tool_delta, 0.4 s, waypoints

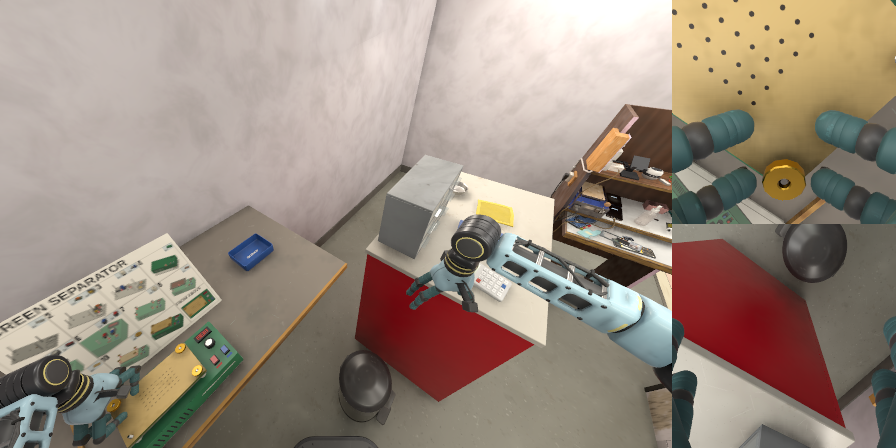R 257 520 283, 0 100 0, -100 0 0, 112, tips 19 -66 131, 19 66 131, -19 66 131, -19 -66 131. L -500 681 94, 9 100 1, 7 0 -100, 29, tips 19 23 109, 19 -22 109, -19 -23 109, -19 23 109. Base. Head 0 43. Camera 776, 0 68 73, 100 0 0

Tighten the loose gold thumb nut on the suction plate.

R500500500500500500500t500500500i500500500m500500500r500500500 L490482500511500379501t500500500i500500501m500500500r500499500 B500500500
